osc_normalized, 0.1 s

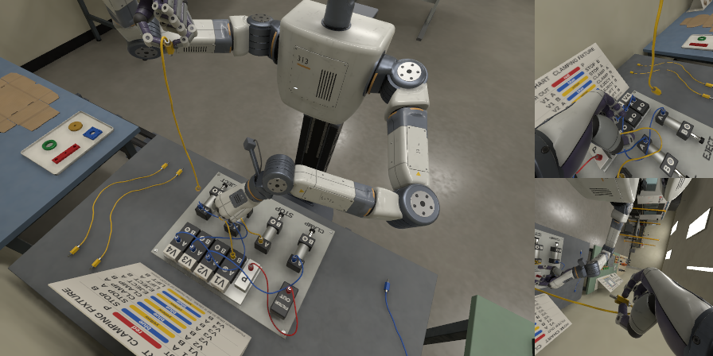R 488 -166 615, 63 52 -57, -64 77 0, 3, tips 16 33 107, 20 57 107, 7 45 63, -10 43 56, -22 42 51. L 534 -52 216, -17 -30 -94, -87 50 0, 21, tips 15 -22 124, 15 -72 125, 7 -43 74, -10 -40 66, -22 -39 60. Base. Camera 814 211 897, -51 -26 -82, -50 87 3

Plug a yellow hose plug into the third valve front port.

[0.000, 0.000, 0.000, 0.000, 0.000, 0.000, 1.00, 0.000, 0.000, 0.000, 0.000, 0.000, 0.000, 0.000, 0.000, 0.000, 0.000, 0.000, 0.000, 0.000, 0.000, 0.000, -0.001, -0.008, 0.000, -0.009, 0.009, 0.001, 0.56, 0.000, 0.000, 0.000, 0.000, 0.000, 0.000, 0.000, 0.000, 0.000, 0.000, 0.000, 0.000, 0.000, 0.000, 0.000, 0.000, 0.000, 0.000]
